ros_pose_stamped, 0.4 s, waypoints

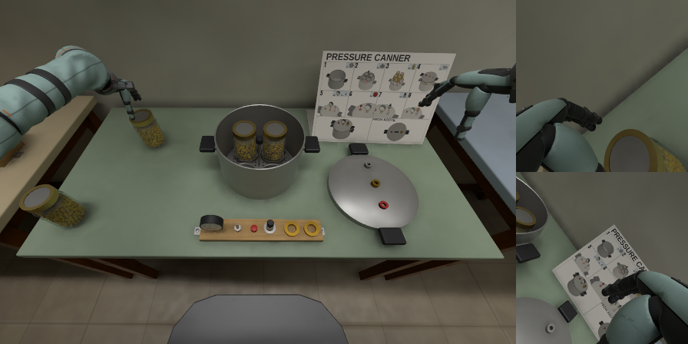R 477 -361 312, 0 0 -100, 99 17 0, 81, tips 13 -10 103, 18 89 104, 3 90 105. L 708 393 163, 0 0 -100, -99 -17 0, 81, tips 13 10 103, 18 -89 104, 4 -90 105. Base. Head 0 45. Camera 162 0 577, 57 0 -82, 0 -100 0
right_pose: {position: {x: 0.4770, y: -0.3612, z: 0.3124}, orientation: {x: 0.645, y: 0.765, z: 0.001, w: 0.001}}
right_gripper: {position: 0.0806}
right_thumb: {thumb_x: 0.0126, thumb_y: -0.0104, thumb_z: 0.1033}
right_index: {index_x: 0.0178, index_y: 0.0890, index_z: 0.1043}
right_middle: {middle_x: 0.0034, middle_y: 0.0896, middle_z: 0.1053}
left_pose: {position: {x: 0.7084, y: 0.3933, z: 0.1635}, orientation: {x: 0.765, y: -0.643, z: -0.001, w: 0.001}}
left_gripper: {position: 0.0806}
left_thumb: {thumb_x: 0.0128, thumb_y: 0.0101, thumb_z: 0.1033}
left_index: {index_x: 0.0175, index_y: -0.0889, index_z: 0.1043}
left_middle: {middle_x: 0.0036, middle_y: -0.0898, middle_z: 0.1050}
base: {forward: 0.0000, left: 0.0000, turn_left: 0.000}
head: {pan: -0.002, tilt: 0.785}

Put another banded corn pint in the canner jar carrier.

left_pose: {position: {x: 0.7077, y: 0.3927, z: 0.1313}, orientation: {x: 0.768, y: -0.640, z: -0.002, w: 0.001}}
left_thumb: {thumb_x: 0.0129, thumb_y: 0.0103, thumb_z: 0.1037}
left_index: {index_x: 0.0174, index_y: -0.0890, index_z: 0.1043}
base: {forward: -0.0001, left: 0.0001, turn_left: 0.000}
